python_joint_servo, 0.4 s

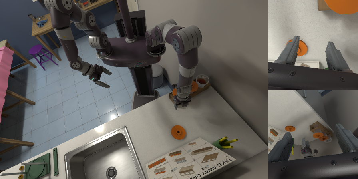R joints 11 10 10 139 -131 -42 31, 287 -117 347, -5 53 -85, -100 -8 1, 94. L joints 28 50 8 117 -14 0 6, 374 359 153, 8 5 -100, -34 94 2, 60. Torso joints 970. Base. Camera 723 231 998, -48 -22 -85, -12 98 -18
right.servo_j([0.197, 0.177, 0.173, 2.432, -2.282, -0.742, 0.534])
right.gripper.move(0.094)
left.servo_j([0.495, 0.869, 0.140, 2.034, -0.250, 0.003, 0.097])
left.gripper.move(0.060)
torso.move(0.970)
base.move(0.000, 0.000, 0.000)

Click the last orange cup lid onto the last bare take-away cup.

right.servo_j([0.197, 0.144, 0.242, 2.394, -2.285, -0.744, 0.537])
left.servo_j([0.448, 1.041, -0.041, 1.988, 0.009, 0.059, -0.130])
torso.move(0.972)
